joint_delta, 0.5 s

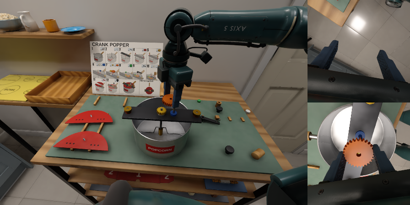R joints 116 40 -102 107 -69 89 147, 418 -149 1050, -1 0 -100, -99 -14 1, 52. L joints 138 77 -126 117 -76 95 -48, 364 360 1032, 0 -1 -100, -100 -8 0, 78. Torso joints 376. Base. Head -13 41. Camera 112 -19 1313, 74 -17 -65, -23 -97 0

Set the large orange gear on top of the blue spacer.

R500530475528486481493490 L499500500500499499500500 B500500500 E501500
